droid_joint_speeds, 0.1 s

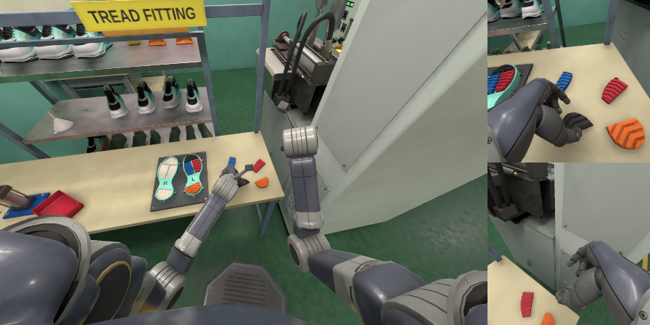R joints -22 32 -2 107 -31 -102 73, 539 -114 1074, 41 28 -86, 55 -83 -1, 32, tips 15 14 124, 15 80 126, 6 43 74, -10 40 66, -22 39 59. L joints 3 4 -27 95 -21 -59 74, 512 74 864, 28 -39 -88, -81 -58 -1, 32, tips 15 -14 124, 15 -79 125, 6 -43 75, -10 -40 66, -21 -39 60. Torso joints 651. Base. Camera 108 9 1505, 61 7 -79, 12 -99 0

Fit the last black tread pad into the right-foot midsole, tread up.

[0.00, 0.00, 0.00, 0.00, 0.00, 0.00, 0.00, 0.66, 0.000, 0.000, 0.000, 0.000, 0.000, 0.000, 0.000, 0.000, 0.000, 0.000, 0.000, 0.000, 0.000, 0.000, 0.000, 0.03, -0.09, 0.03, -0.18, 0.00, 0.30, 0.01, 0.66, 0.000, 0.000, 0.000, 0.000, 0.000, 0.000, 0.000, 0.000, 0.000, 0.000, 0.000, 0.000, 0.000, 0.000, 0.000, 0.000, 0.000, 0.000, 0.00]
